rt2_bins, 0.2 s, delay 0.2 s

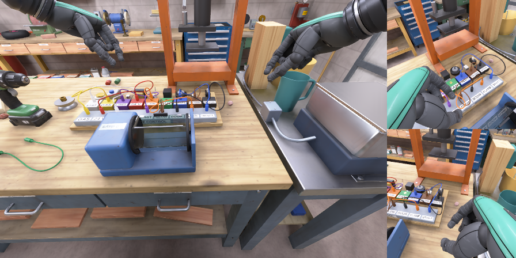R 503 -123 273, 1 52 -85, 100 0 0, 10, tips 15 29 124, 15 64 126, 6 44 75, -10 40 66, -21 39 60. L 536 264 286, -6 -47 -88, -99 10 1, 10, tips 15 -28 125, 15 -65 126, 7 -43 74, -10 -40 66, -22 -39 59. Base. Head 7 34. Camera 141 9 406, 74 10 -66, 12 -99 -2

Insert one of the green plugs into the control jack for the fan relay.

0 128 128 129 128 128 128 228 128 128 128 128 128 128 128 128 128 128 128 128 128 128 128 128 128 128 128 128 128 228 128 128 128 128 128 128 128 128 128 128 128 128 128 128 128 131 149 132 128 128
